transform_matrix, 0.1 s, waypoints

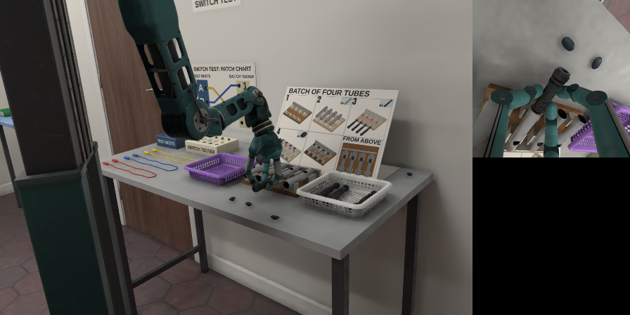R 355 235 47, -7 21 -98, -56 80 21, 22, tips 0 -23 153, 15 9 151, -15 9 151. Base. Camera 90 -818 458, 17 94 -29, 98 -20 -8
matrix: -0.827 -0.557 -0.074 0.355 -0.559 0.803 0.209 0.235 -0.057 0.214 -0.975 0.047; gripper: 0.022; thumb: 0.000 -0.023 0.153; index: 0.015 0.009 0.151; middle: -0.015 0.009 0.151
base: 0.000 0.000 0.000

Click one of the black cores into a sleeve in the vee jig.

matrix: -0.830 -0.552 -0.083 0.357 -0.555 0.802 0.219 0.237 -0.054 0.227 -0.972 0.047; gripper: 0.008; thumb: 0.000 -0.018 0.151; index: 0.013 0.007 0.150; middle: -0.013 0.007 0.150
base: -0.001 0.000 0.000
